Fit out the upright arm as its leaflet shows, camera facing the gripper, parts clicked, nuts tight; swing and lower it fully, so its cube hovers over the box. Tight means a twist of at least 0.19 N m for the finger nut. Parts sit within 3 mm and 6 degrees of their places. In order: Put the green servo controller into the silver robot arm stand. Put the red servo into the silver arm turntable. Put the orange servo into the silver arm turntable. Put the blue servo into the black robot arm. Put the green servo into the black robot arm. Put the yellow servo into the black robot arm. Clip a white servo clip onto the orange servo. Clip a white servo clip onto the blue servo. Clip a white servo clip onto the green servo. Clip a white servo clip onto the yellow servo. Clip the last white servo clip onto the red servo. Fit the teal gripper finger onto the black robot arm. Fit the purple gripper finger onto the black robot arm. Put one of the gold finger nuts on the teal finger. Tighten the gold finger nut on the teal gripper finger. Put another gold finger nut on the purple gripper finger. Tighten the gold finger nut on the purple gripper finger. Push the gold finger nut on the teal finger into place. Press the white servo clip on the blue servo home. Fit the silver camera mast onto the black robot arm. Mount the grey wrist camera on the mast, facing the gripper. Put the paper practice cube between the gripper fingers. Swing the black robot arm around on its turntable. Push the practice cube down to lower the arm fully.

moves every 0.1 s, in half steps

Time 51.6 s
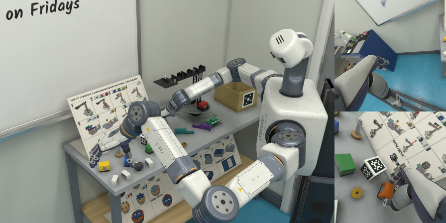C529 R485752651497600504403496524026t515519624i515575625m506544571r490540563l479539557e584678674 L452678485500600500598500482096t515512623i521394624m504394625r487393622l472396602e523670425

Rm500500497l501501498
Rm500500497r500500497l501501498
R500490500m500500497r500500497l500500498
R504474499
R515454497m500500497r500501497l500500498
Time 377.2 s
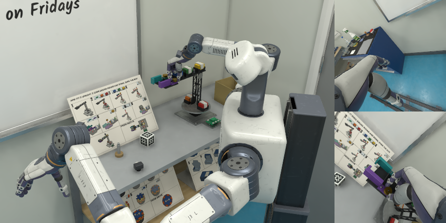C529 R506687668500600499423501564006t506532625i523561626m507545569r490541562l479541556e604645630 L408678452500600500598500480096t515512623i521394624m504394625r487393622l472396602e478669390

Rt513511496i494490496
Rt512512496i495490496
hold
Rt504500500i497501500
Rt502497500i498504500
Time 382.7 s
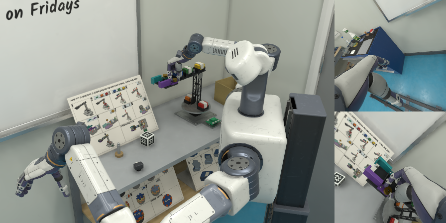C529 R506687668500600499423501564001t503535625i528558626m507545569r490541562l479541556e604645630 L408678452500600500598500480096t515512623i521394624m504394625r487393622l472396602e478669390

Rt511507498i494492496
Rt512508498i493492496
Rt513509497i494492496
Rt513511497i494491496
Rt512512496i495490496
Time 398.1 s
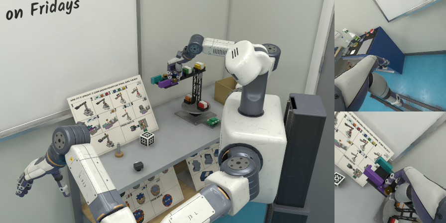C529 R506688668499600499423500564000t502536625i528556625m506544571r490540562l478540556e605645630 L408678452500600500598500480096t515512623i521394624m504394625r487393622l472396602e478669390

Ri494493497
Rt512507498i494493496
Rt513508498i493493497
Rt514509497i494492496
Rt515510497i494492497
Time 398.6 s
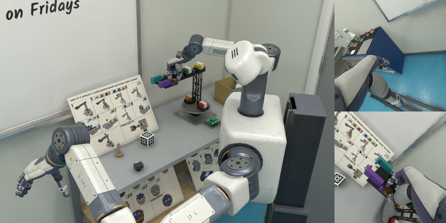C529 R506688668499600499423500564005t504532624i522560625m506544571r490540562l478540556e604645630 L408678452500600500598500480096t515512623i521394624m504394625r487393622l472396602e478669390

Rt515511497
Ri497490497
Rt510498500i497503500
Rt509495500i497506500
Rt507495501i498505500
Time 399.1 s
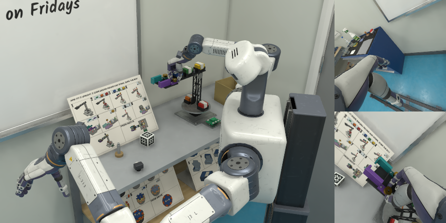C529 R506688668499600500423500564012t513527625i516565626m506544571r490540562l478540556e605645630 L408678453500600500598500480096t515512623i521394624m504394625r487393622l472396602e478669390

Rt498497500i504503500
Rt489501500i510499500
Rt485506500i515495500
Rt486508500i513493500
Rt495509500i505492499
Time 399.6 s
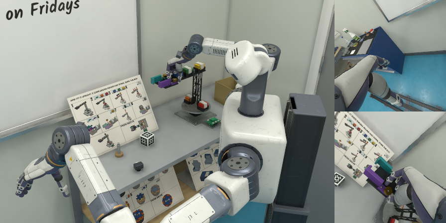C529 R506688668499600499423500564010t501529625i530563626m506544571r490540562l478540556e605645630 L408678452500600500598500480096t515512623i521394624m504394625r487393622l472396602e478669390

Rt504511499i497489498
Rt510513499i492487497
Rt511508500i494491498
Ri495492497
Rt511508499
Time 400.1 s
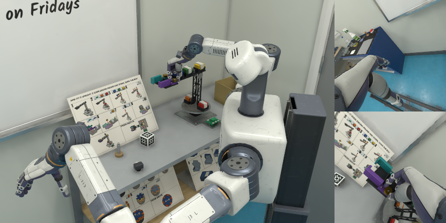C529 R506688668499600500423500564002t503534626i527558626m506544571r490540562l478540556e605645630 L408678452500600500598500480096t515512623i521394624m504394625r487393622l472396602e478669390

Ri496492496
Rt511508498i495492496
Rt511508498
Rt511509498i494492497
Rt511509498
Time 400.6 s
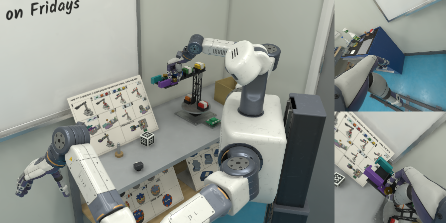C529 R506688668499600499423500564005t505532625i523560625m506544571r490540562l478540556e604645630 L408678452500600500598500480096t515512623i521394624m504394625r487393622l472396602e478669390

hold
Rt504498500i498503500
Rt503495500i500505500
Rt502494500i501506500
Rt499497500i503503500
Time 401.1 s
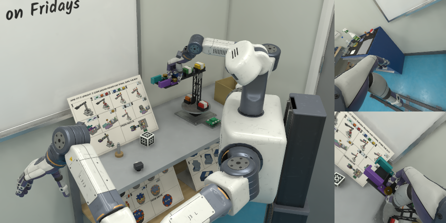C529 R506688668499600499423500564013t508527625i522566626m506544571r490540562l478540556e605645630 L408678452500600500598500480096t515512623i521394624m504394625r487393622l472396602e478669390

Rt495500500i506500500
Rt492504500i508496500
Rt492506500i508494500
Rt496507500i504494500
Rt503509500i498492499
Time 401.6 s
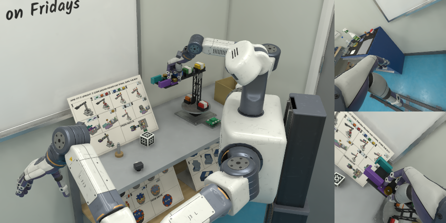C529 R506688668499600499423500564005t499532625i531560626m506544571r490540562l478540556e605645630 L408678452500600500598500480096t515512623i521394624m504394625r487393622l472396602e478669390

Rt509512499i494488497
Rt511512499i493488496
Rt511508499i495492497
Ri495492497
Rt510507499i495492497
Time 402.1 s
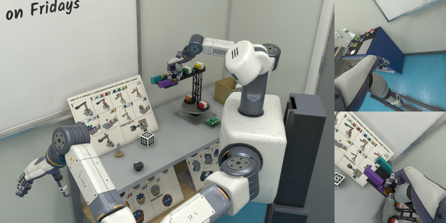C529 R506688668499600499423500564002t503534625i528558626m506544571r490540562l478540556e605645630 L408678452500600500598500480096t515512623i521394624m504394625r487393622l472396602e478669390

hold
Rt510508499
Ri496492497
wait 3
Rt499498500i501503500
Rt498496500i503505500
Rt497496500
Rt497498500i503502500
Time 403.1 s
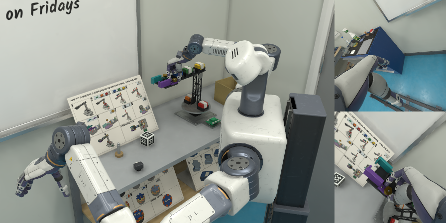C529 R506688668499600499423500564009t503530625i528563626m506544571r490540562l478540556e605645630 L408678452500600500598500480096t515512623i521394624m504394625r487393622l472396602e478669390

Rt496501500i503499500
Rt496503500i503497500
Rt498504500i502496500
Rt503506500i499494499
Rt508510499i494490497
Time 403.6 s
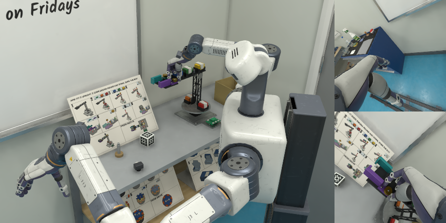C529 R506688668499600499423500564004t499533625i531559626m506544571r490540562l478540556e605645630 L408678452500600500598500480096t515512623i521394624m504394625r487393622l472396602e478669390

Rt511512499i493488496
Rt511508499i494492497
Rt511507500i495492498
hold
hold
Ri497492497
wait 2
Ri496492497
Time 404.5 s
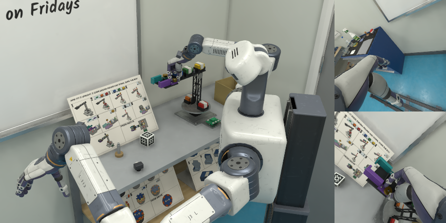C529 R506688668499600499423500564003t504534626i527558626m506544571r490540562l478540556e605645630 L408678452500600500598500480096t515512623i521394624m504394625r487393622l472396602e478669390

hold
Rt506511498i497490496
Rt501505499i500496498
Rt496499499i504502499
Rt496497499i503504500
Rt500495500i499506501
Rt507493500i493508501
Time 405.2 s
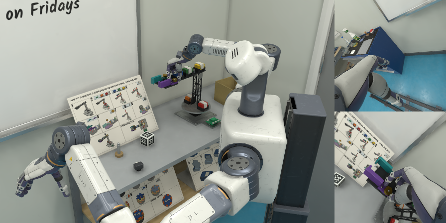C529 R506688668499600499423500564007t500531625i530561625m506544571r490540562l478540556e605645630 L408678452500600500598500480096t515512623i521394624m504394625r487393622l472396602e478669390

Rt513493500i488507500
Rt513495500i488504500
Rt498501500i501499500m500500501r500500501l500500501
Rt501500500i499500500m500500503r500500502l500499502
Rt503500499i497501499m500500504l501499503
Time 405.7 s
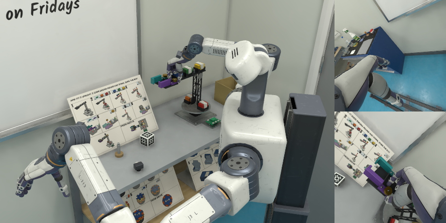C529 R506688668499600499423500564014t509526625i521567626m506544572r490540563l478540557e605645630 L408678452500600500598500480096t515512623i521394624m504394625r487393622l472396602e478669390

Rt506498499r500500502
Rt503508500i496497500r500500502
Rt501505500i499497500
Rt500505500i499496500
Rt500500499i500495500
